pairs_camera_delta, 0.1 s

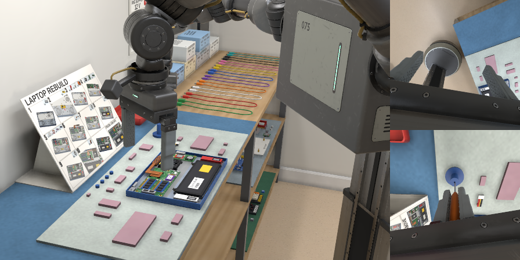R -123 -85 1938, -4 93 37, 100 5 -1, 14. L -85 37 964, -4 93 37, -62 -31 72, 110. Base. Camera 766, 4 -93 -37

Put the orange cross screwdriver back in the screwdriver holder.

R: position x=-1 y=+7 z=+2 rotation rx=+0.0 ry=-0.1 rz=+0.1 grip=-14 | L: position x=+0 y=+0 z=+0 | base forward=+0 left=+0 turn_left=+0.0
